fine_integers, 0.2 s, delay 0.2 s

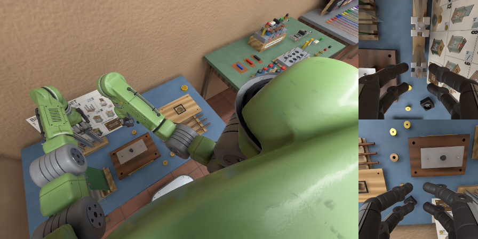R 485 -30 1056, 0 0 -100, 7 100 0, 15, tips 18 -15 147, 18 15 146, -18 15 146, -18 -15 146. L 639 201 988, 0 1 -100, 100 -2 0, 31, tips 18 23 146, 18 -23 147, -18 -23 146, -18 23 147. Base. Camera 89 -35 1671, 39 -27 -88, -56 -83 0
48514,-3037,105602,1036,31364,-49,1494,1827,-1550,14651,1842,1544,14616,-1842,1534,14621,-1842,-1501,14635,63920,20060,98780,-22400,-21924,-24,3087,1842,2341,14640,1842,-2346,14650,-1842,-2344,14650,-1842,2344,14650,0,0,0

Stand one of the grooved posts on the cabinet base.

48485,-3043,105610,1036,31365,-50,1468,1827,-1482,14685,1842,1554,14624,-1842,1569,14633,-1842,-1536,14647,63932,20073,98178,-22419,-21941,-61,206,1842,-656,13449,1842,1663,12749,-1842,1602,12714,-1842,-1601,12715,0,0,0
